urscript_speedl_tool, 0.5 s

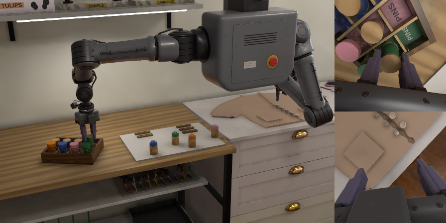R 604 663 1952, 15 88 45, 95 0 -30, 94. L -366 719 1647, 0 100 0, 79 0 62, 35. Camera 812, -1 35 94, 100 2 0

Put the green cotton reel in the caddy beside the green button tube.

speedl(in_tool([0.000, 0.000, 0.000, 0.00, 0.00, 0.00]), a=5) # right
rq_move(0) # right
speedl(in_tool([0.000, 0.001, 0.046, 0.00, 0.00, 0.00]), a=5) # left
rq_move(120) # left
